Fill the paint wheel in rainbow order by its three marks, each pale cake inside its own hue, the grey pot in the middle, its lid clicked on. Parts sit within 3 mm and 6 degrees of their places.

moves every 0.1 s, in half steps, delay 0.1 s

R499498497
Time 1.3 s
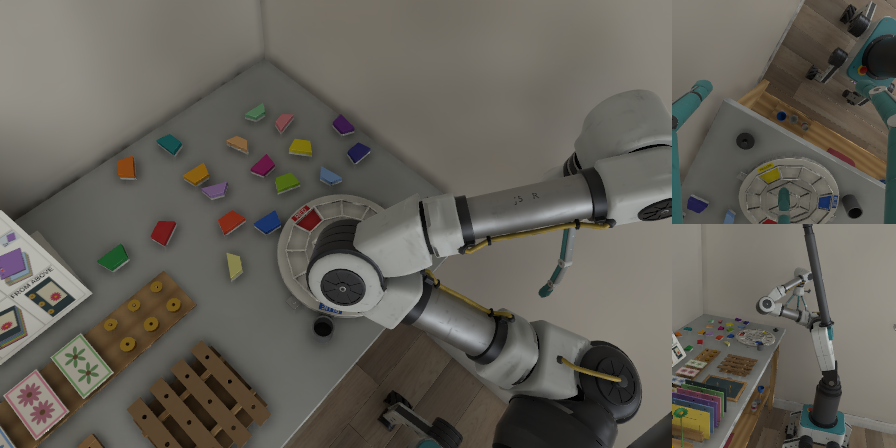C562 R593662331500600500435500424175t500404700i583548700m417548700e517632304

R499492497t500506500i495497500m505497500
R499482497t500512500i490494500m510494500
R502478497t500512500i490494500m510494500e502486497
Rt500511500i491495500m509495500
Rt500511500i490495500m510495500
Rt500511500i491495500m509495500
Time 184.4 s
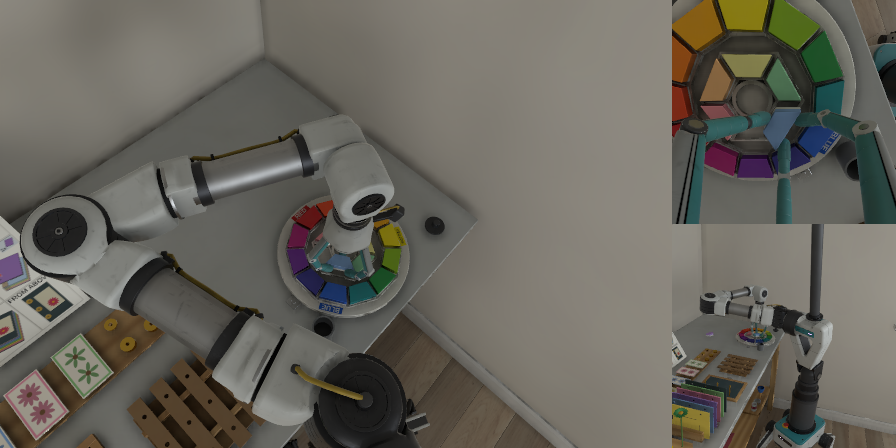C562 R519691329500600500479500402030t500476700i517510699m483510700e434624305

R505522496
R504520497
R503516499
R501514498
R501510498
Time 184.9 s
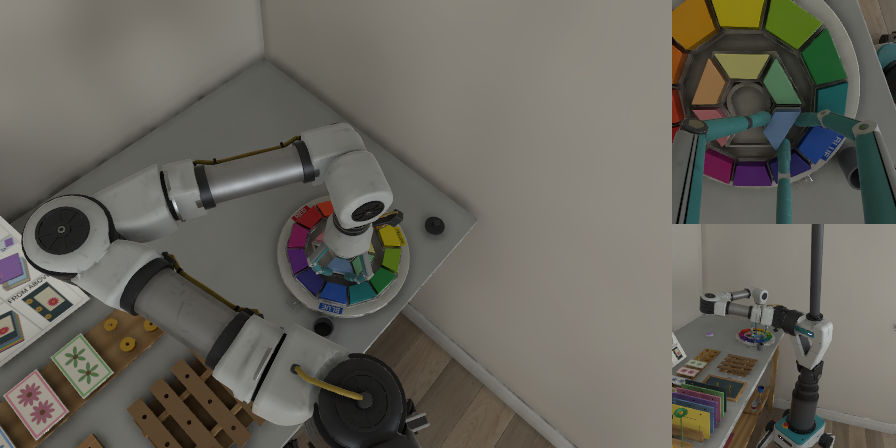C562 R519696329500600500479500402030t500476700i517510699m483510700e434624306

R503508499
hold
hold
Rt500506499i501500500m500499500
hold
Ri500499500
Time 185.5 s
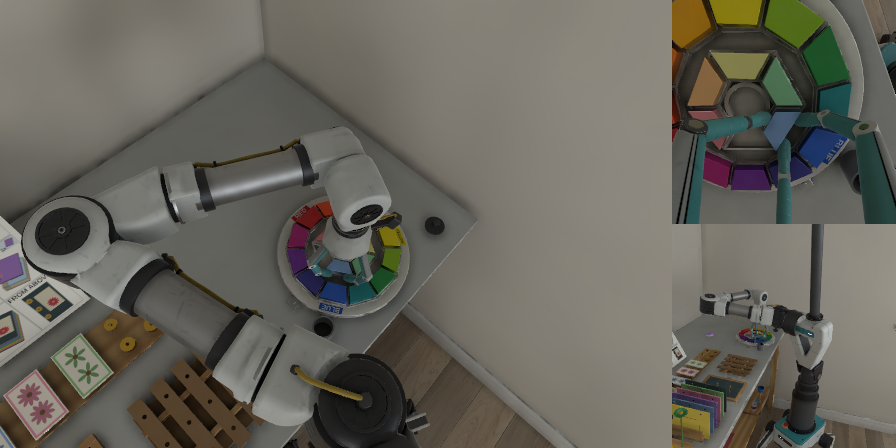C562 R519697329500600500479500402030t500477700i517511699m482511700e434625305

Rt500505499m501498500
Rt500502500i500499500m501499500
R504500497498500499500t500499500i500499500m500499500
Ri501500500m499500500
R503498499t500498500i502501500m498501500
R503488499t500498500i503501500m497501500
R503468499500498500500t500497500i503501500m497502500
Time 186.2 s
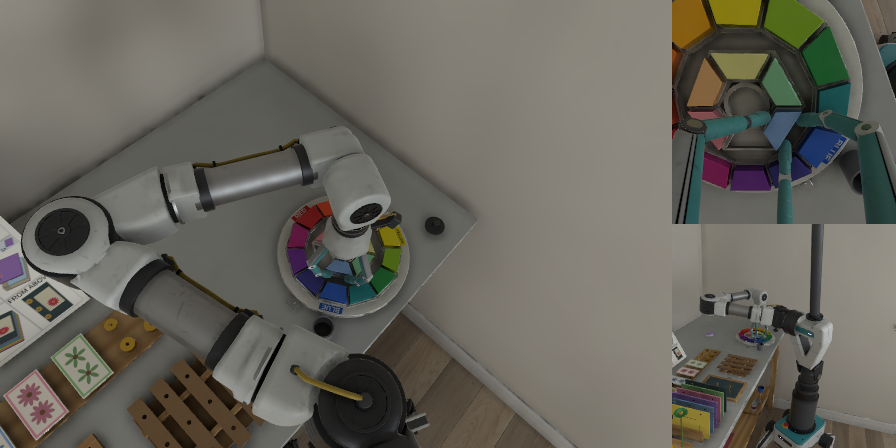C562 R519697329500600500479500402034t500475700i519513700m481512700e434625305

R489450508500488500500t500494500i506503500m493503500
R467440523500468500500t500496500
R436448545500448500500i504501500m496501500
R408466563500434500500
R389484576500426500500
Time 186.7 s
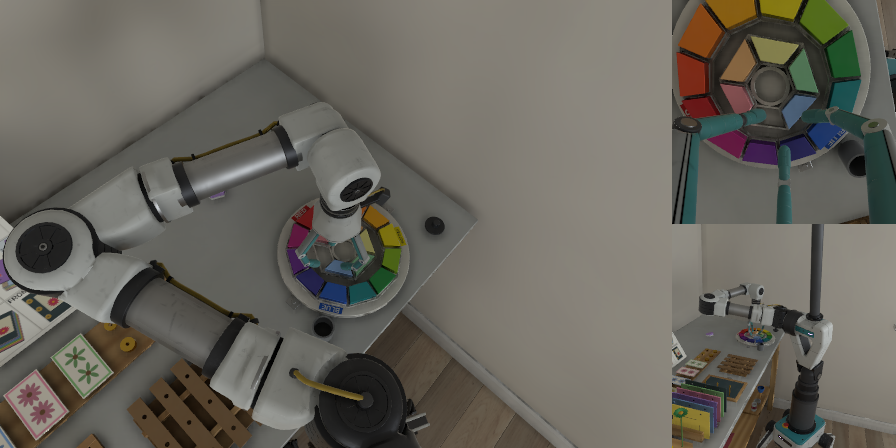C562 R510687335501600500504500400047t500469700i525515700m474515700e430622297

R379494581499422502500
R376498582501420503500
R375498584501418503500
R375498584502418501500
R377498585502420501500
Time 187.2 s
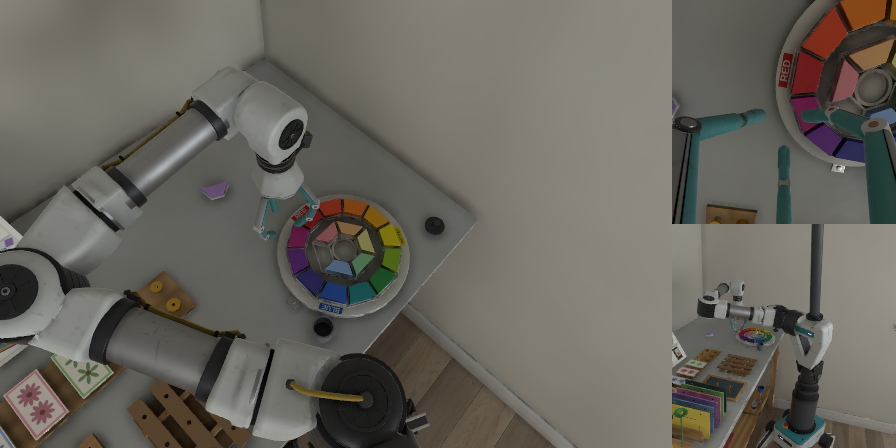C562 R487687351501600499553499415047t500469700i526515700m474515700e427621287

R379498581502422501500
R384500582501424503500e504488509
R392504575501428503500
R404514566501436503500
R422522553501446503500
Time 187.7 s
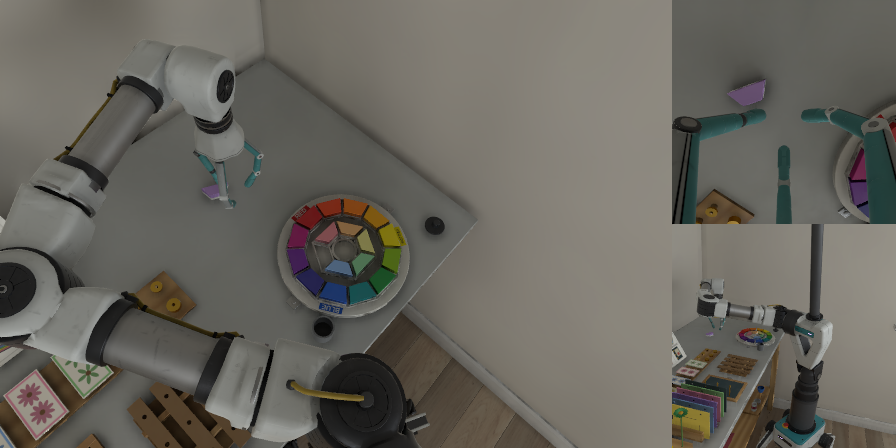C562 R460688370501600499592499461047t500469700i526515700m474515700e427620287

R442532539501456503500
R463534525501466503500
R482532513502478501500
R493522505502488501500
hold
